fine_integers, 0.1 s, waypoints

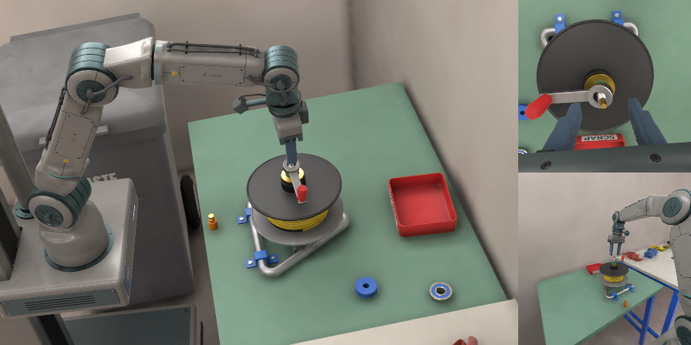R 578 -25 261, -2 12 -99, -12 98 12, 52. Camera 591 -1305 1379, -5 73 -68, 99 -5 -12
57795,-2477,26075,1960,-31221,-1914,5221

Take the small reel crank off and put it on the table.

57887,-2558,25228,2022,-31220,-1937,5221
